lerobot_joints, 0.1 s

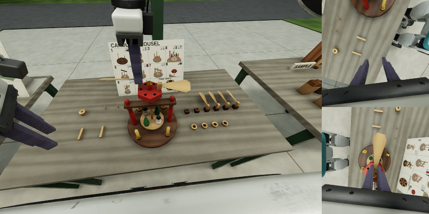R joints 119 7 -93 78 -61 93 -18, 430 35 295, 0 6 -100, 100 0 0, 11. L joints 120 77 -98 134 -70 100 -2, 300 300 206, 0 0 -100, -86 -50 0, 45. Torso joints 298. Base. Head -6 52. Camera 145 -7 501, 62 -6 -78, -10 -100 0
{"right_j1.pos": 118.9, "right_j2.pos": 6.7, "right_j3.pos": -93.1, "right_j4.pos": 78.0, "right_j5.pos": -60.8, "right_j6.pos": 93.0, "right_j7.pos": -17.9, "right_grip.pos": 9, "left_j1.pos": 120.1, "left_j2.pos": 76.9, "left_j3.pos": -98.4, "left_j4.pos": 133.7, "left_j5.pos": -70.5, "left_j6.pos": 100.5, "left_j7.pos": -1.8, "left_grip.pos": 35, "t1.pos": 298.0, "forward.pos": 0.0, "left.pos": 0.0, "turn_left.pos": 0.0, "pan.pos": -5.6, "tilt.pos": 51.6}

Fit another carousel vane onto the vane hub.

{"right_j1.pos": 118.6, "right_j2.pos": 7.2, "right_j3.pos": -93.4, "right_j4.pos": 79.5, "right_j5.pos": -61.5, "right_j6.pos": 92.1, "right_j7.pos": -17.3, "right_grip.pos": 0, "left_j1.pos": 120.1, "left_j2.pos": 76.9, "left_j3.pos": -98.4, "left_j4.pos": 133.7, "left_j5.pos": -70.5, "left_j6.pos": 100.5, "left_j7.pos": -1.8, "left_grip.pos": 35, "t1.pos": 298.0, "forward.pos": 0.0, "left.pos": 0.0, "turn_left.pos": 0.0, "pan.pos": -5.6, "tilt.pos": 51.5}
